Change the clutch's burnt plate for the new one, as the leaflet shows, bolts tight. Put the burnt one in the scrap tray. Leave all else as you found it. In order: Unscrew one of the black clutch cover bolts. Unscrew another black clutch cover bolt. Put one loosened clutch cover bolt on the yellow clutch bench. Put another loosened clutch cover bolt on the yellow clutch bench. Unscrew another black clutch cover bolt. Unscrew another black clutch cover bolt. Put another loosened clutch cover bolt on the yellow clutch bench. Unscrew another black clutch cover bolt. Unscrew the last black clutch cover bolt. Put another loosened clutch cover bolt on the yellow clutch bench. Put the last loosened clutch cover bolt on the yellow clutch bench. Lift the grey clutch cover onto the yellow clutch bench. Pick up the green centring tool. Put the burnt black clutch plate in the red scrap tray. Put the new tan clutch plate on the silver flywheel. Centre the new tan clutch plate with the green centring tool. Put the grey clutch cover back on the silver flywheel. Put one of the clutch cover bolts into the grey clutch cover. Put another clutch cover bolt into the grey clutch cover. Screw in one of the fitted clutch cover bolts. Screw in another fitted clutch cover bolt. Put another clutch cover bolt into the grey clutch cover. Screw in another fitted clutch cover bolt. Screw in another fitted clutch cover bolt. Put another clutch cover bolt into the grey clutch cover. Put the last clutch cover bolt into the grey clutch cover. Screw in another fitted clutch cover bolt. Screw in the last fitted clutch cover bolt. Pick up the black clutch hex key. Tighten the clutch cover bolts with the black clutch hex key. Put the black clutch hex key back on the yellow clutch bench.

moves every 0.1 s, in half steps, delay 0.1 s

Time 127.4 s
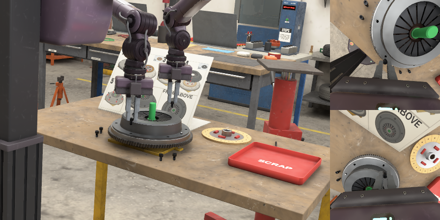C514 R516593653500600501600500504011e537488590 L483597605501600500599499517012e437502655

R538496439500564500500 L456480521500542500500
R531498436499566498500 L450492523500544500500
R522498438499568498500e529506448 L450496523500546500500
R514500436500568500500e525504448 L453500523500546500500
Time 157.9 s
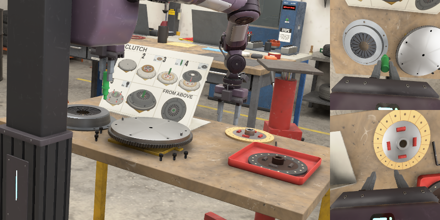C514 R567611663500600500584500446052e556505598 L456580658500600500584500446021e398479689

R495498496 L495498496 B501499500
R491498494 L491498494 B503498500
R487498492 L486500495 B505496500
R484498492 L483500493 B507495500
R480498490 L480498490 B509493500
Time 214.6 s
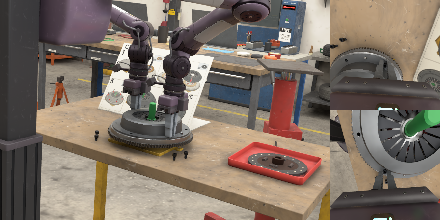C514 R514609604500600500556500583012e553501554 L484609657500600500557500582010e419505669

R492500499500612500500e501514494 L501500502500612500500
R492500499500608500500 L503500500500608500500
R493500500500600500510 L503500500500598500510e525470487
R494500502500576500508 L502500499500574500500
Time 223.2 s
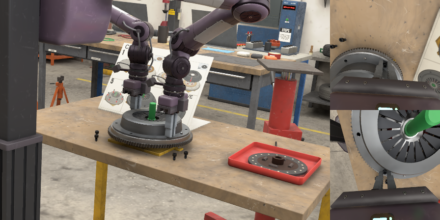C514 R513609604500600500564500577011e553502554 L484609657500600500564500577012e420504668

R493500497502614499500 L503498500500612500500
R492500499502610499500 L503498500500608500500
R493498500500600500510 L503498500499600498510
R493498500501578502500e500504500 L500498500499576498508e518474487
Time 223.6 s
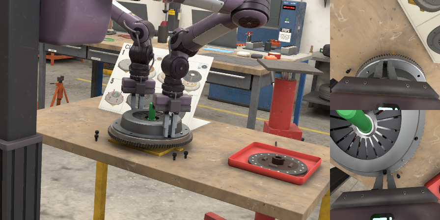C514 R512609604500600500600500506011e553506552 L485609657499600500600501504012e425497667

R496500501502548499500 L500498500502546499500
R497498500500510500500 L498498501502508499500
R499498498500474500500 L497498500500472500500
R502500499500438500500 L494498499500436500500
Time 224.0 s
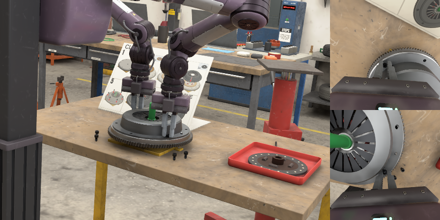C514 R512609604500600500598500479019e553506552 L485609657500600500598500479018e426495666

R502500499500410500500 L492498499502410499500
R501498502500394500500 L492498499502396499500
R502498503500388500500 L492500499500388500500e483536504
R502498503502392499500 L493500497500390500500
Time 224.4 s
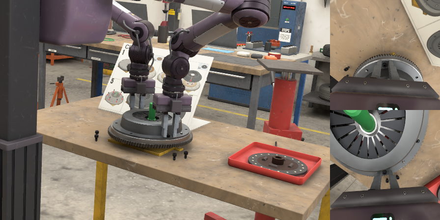C514 R513609604500600500591500541021e553504553 L485609657500600500591500540020e422501668

R501498502502402499480e499480516 L495500496500402500480
R500498500500424500500 L497500495500426500500
R498498501499454498500 L495498496500454500500
R497498500500494500500 L496498498500494500500
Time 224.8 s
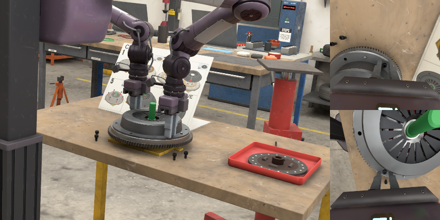C514 R514609604500600500537500593013e553500556 L484609657500600500538500593020e418508669

R497500500500528500500 L498498501500530500500
R496500498500562500500 L501498502500564500500e515478497
R495500496502592499500 L500498503500590500500
R495500496502608499500 L501500502500606500500
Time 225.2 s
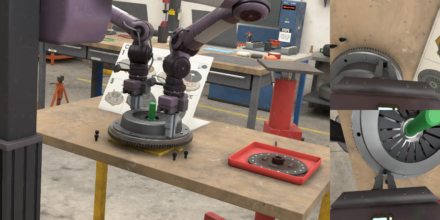C514 R513609604500600500563500577012e553502554 L484609657500600500564500577011e420504668

R493500497500614500500 L501500502500612500500e526464491
R492500499500612500500 L503500500500610500500
R493500500500600500510 L503500500500602500510
R494500499500574500509e500504503 L502500499500576500508
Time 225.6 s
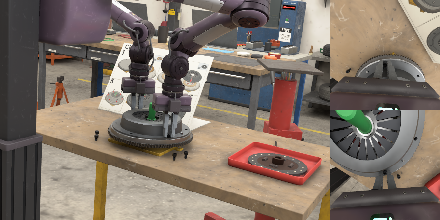C514 R512609604500600500600500504011e553506552 L485609657499600500600501505012e425497667

R496498498500550500500 L500500500499550498500
R496498501500524500500 L499500498499524498500
R497498500500508500500 L497498500502506499500
hold
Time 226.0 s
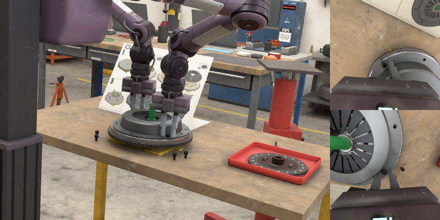C514 R512609604500600500596500474020e553506552 L485609658500600500596500473022e426495666

L497498500500500500500
hold
hold
R497482500 L496486498
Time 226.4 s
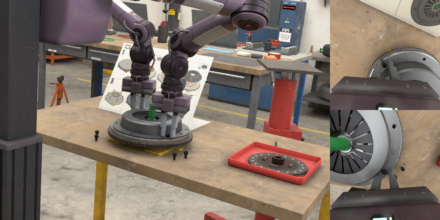C514 R512609604500600500596500473020e553506552 L485609657500600500596500473020e426495666

R496462498500502500500 L496472498
R498448494500518500500 L495452496500504500500
R501444492500540500500 L490438493500510500500
R504456485500558500500 L476446480500524500500
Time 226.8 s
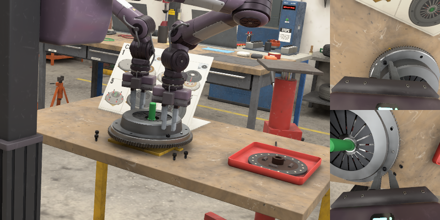C514 R512601603500600501593500463020e554502548 L485602657500600500596500471020e424488667

R507472478500570500500 L461462469500536500500
R508484477500576500500 L452480463500544500500e482468506
R510492476500578500500 L449494463500548500500e485474503
R510496476498578501500 L450500462500548500500e485480503
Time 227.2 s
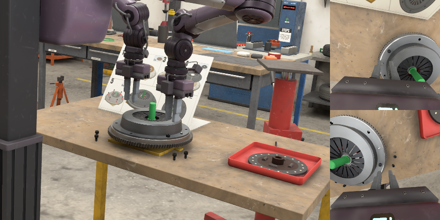C514 R514595599500600501560501420020e554501541 L476595650500600501583501444020e419481669

R508500477498576501500 L453500462498548501500e487480502
R508502477499578498500 L452500463498550501500
R508506477499578498500e501496477 L452500463500550500500
R508510480500576500500 L452498463500548500500
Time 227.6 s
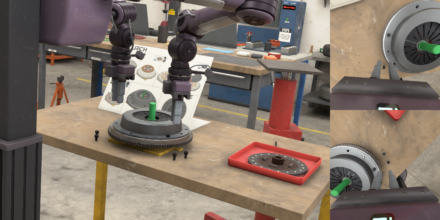C514 R517595594500600500512500401020e554502536 L467595643500600500560500420020e417477669

R507514483500578500500 L452500463500548500500e487500507
R505520487500578500500 L453510465500548500500e484520512
R501524492500576500500 L457522467498546501500e487534512
R499526496500576500500 L469542478498544501500e494552512
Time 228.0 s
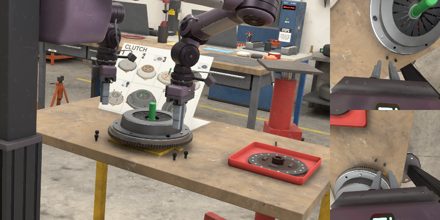C514 R519600590500600500447500415020e553503531 L456597634500600501522501402020e413479671

R499530498500574500500 L485558489500540500500e494572512
R499542498500560500500 L492564496500526500500
R499550498500540500500 L496558498500510500500e504554502
R499542498500520500500 L499540498e497544502
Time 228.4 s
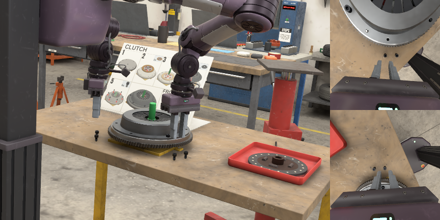C514 R519607590500600500414500448020e553506532 L453608632499600500498500400020e413490673

R496532498 L496524498e491536501
R497516500502500499500 L497510500
hold
R497498500 L499498498499502498500
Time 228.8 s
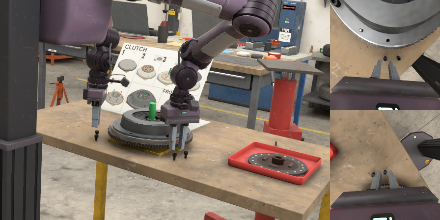C514 R519614590500600500410500456020e552508534 L453614632499600500497500400020e412498673

hold
hold
R497508500 L497510500
R497518500 L497522500e494528499
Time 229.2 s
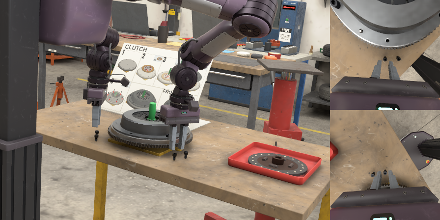C514 R519614590500600500410500456020e552508534 L453614632500600500496500400020e412498673

R497522500 L497524500502498499500e490536500
R497520500 L496522501e492530499
R497512500 L494512499500500500500
L497502500
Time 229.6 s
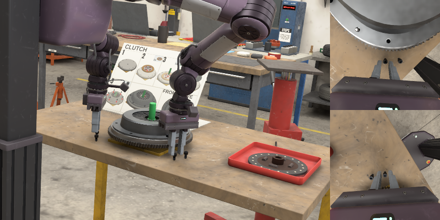C514 R519619590500600500410500456020e552511535 L453620632500600500497500400020e410504673

hold
R499498498500500500480 L499500498500500500480
hold
hold
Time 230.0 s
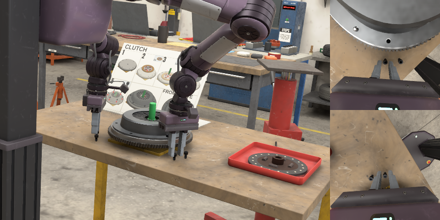C514 R519619590500600500410500456020e552511535 L453620632500600500497500400020e411504673

R497498500
hold
hold
L497498500
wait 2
R497480500 L497492500
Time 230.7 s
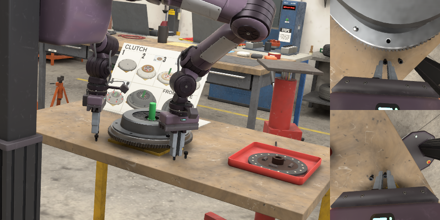C514 R519619590500600500410500456011e552511535 L453620632500600500497500400012e411504673

R497456500 L497482500
R499430498500492500500 L497468500
R497410500499482498500 L497456500
R497408502499464498500 L499444498500496500500
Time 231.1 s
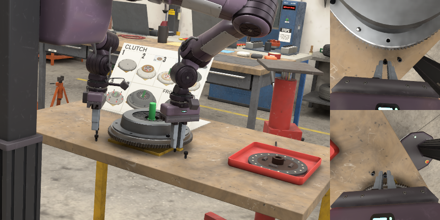C514 R519608590500600501412500452011e553505531 L453614632500600500497500400012e409500674

R500422510498446501500e505468504 L499436498500492500500
R506444530498438501500 L497438500500482500500
R510464549499434498500 L499442498500472500500
R511484561499432498500 L507448500500468500500
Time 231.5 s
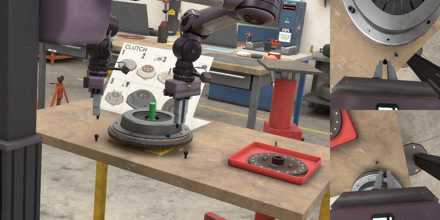C514 R520593594500600500439500421011e554500535 L453601632500600500508500400012e406493675

R510494566500434500500e503484566 L514454500500466500500
R511498563500434500500e500480566 L528468497500466500500
R514496564502432499500 L541482495500466500500
R513498562502432499500 L547496494500466500500
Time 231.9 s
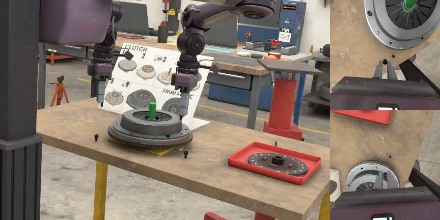C514 R523592609500600499487499401011e554498549 L458592632500600500533500406012e409491674

R515500566502434499500 L547508494500468500500
R514502568500436500500 L537528496500474500500
R513508570500440500500 L523542498502482499500
R507534554502452499500 L509542499
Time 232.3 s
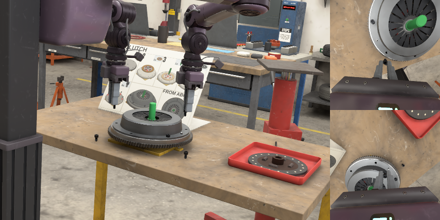C514 R527592622500600500531500405011e553498558 L467595631499600500552500414012e415494672

R504556534502468499500e484518543 L500536500
R502550513502484499500e488518528 L496524498
R498534501e494516512 L499514498
R498518497e496512508 L496506498500498500500
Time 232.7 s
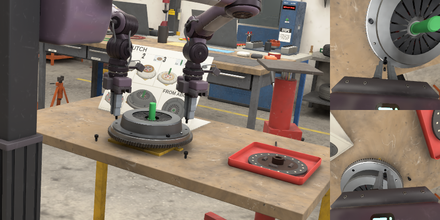C514 R529603631500600500555500416011e550501568 L468604631500600501555500416012e417500671

R498504497500500500500e497502507
L497498500
hold
R498498501500498500500 L498500501
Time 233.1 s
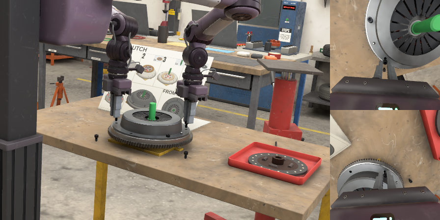C514 R529604630500600500555500417011e550501568 L468604631500600500556501417012e417500671

R498506501500492500500 L500508500500492500500
R498514501500486500500 L499514498500486500500
R497518500500482500500 L499518498499482498500
R496516498500482500500 L497518500499482498500
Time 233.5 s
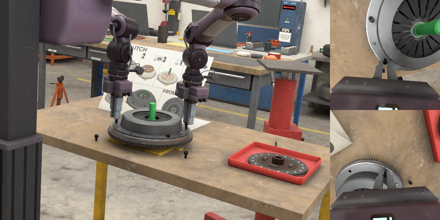C514 R529606631500600500560500420011e549502569 L469606631500600500560501420012e418502670

R496508498 L497510500e503504498
hold
R497498500502498499500
hold
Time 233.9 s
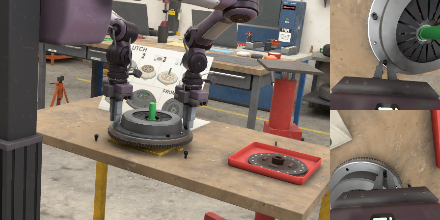C514 R529608631500600500566500425011e549503569 L469609631500600500566500425012e417503670

hold
R499498498500516500500 L497498502500516500500
R498496497500538500500 L497498502500536500500
R499496496500566500500 L495498503502564499500
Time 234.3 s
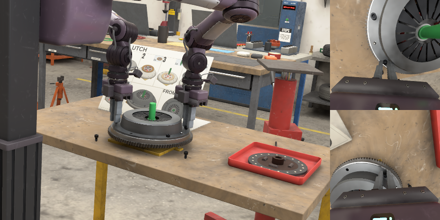C514 R529608631500600500563500422011e549503569 L469609631500600499562499422012e417503670

R498496494500590500500 L496498505502590499500
R498496494500604500500 L496498505502606499500
R497496492500610500500e498516494 L497498507502612499500e524458493
R495496493500608500500e498514497 L499498506502610499500
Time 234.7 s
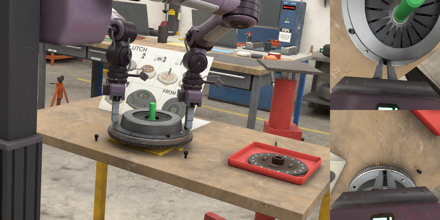C514 R529608630500600500493500400011e549508565 L468609632500600500494500400012e421495669

R495496493500600500510 L499498506500602500510
R495496496500576500500 L500498503500576500508
R496496498500546500500 L500498503502546499500e498506501
R497496500500508500500 L498498501502508499500
